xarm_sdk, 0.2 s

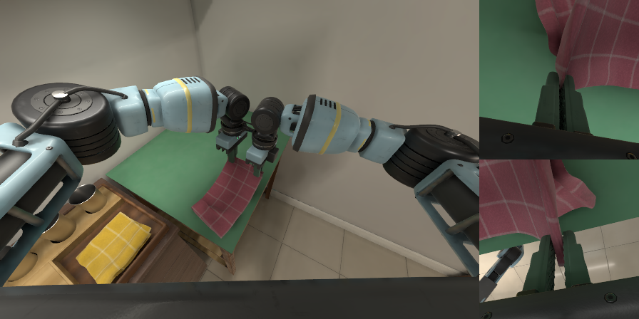R 509 -70 88, -7 3 -100, 83 -55 -7, 11. L 569 18 88, -6 4 -100, -83 56 7, 3. Base. Camera 188 -1 518, 66 -1 -75, -2 -100 0
right.set_servo_cartesian([509.4, -69.7, 88.0, -175.8, 0.4, 56.7])
right.set_gripper_position(83)
left.set_servo_cartesian([568.7, 17.8, 88.3, 176.0, -0.2, -123.8])
left.set_gripper_position(22)
base.move(0.0, 0.0, 0.0)

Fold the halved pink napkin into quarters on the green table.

right.set_servo_cartesian([509.4, -69.7, 87.6, -175.8, 0.4, 56.7])
right.set_gripper_position(42)
left.set_servo_cartesian([568.7, 17.9, 88.0, 175.9, -0.2, -123.9])
left.set_gripper_position(34)
base.move(-0.2, 0.1, 0.0)
